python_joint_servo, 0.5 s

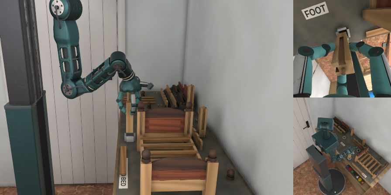R joints 27 -4 133 39 -108 130, 345 -60 156, 0 0 -100, -73 -68 0, 34, tips 0 -26 152, 22 12 152, -21 12 152. Torso joints 808. Base. Camera 298 -1215 580, 10 95 -30, 100 -10 2
arm.servo_j([0.468, -0.064, 2.315, 0.684, -1.886, 2.268])
arm.gripper.move(0.034)
arm.move_thumb(0.000, -0.026, 0.152)
arm.move_index(0.022, 0.012, 0.152)
arm.move_middle(-0.021, 0.012, 0.152)
torso.move(0.808)
base.move(0.000, 0.000, 0.000)

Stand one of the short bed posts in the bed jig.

arm.servo_j([0.481, -0.098, 2.243, 0.675, -1.807, 2.183])
arm.gripper.move(0.019)
arm.move_thumb(0.000, -0.017, 0.149)
arm.move_index(0.015, 0.003, 0.148)
arm.move_middle(-0.014, 0.003, 0.148)
